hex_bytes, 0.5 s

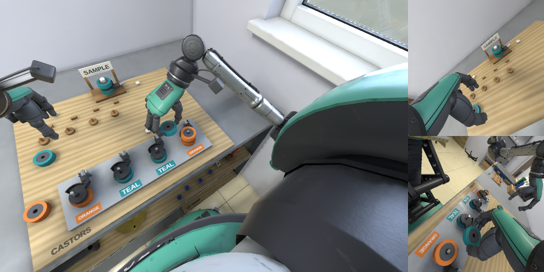R -79 388 284, -1 100 0, -77 0 -64, 42, tips 15 16 124, 24 74 125, 6 73 125, -10 41 58, -21 40 53. L -355 341 241, 0 100 1, 57 0 -82, 63, tips 15 -8 124, 24 -85 125, 7 -86 126, -10 -40 66, -21 -39 59. Base. Camera 498, 6 84 55, 100 -7 0

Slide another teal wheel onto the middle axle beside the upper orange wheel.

926AAD8277FA7FB6C6B688008008008008008008008008007FB80F7F27F98107F18008008008008008005A1800800800800800800800800800800800800800800800800800800
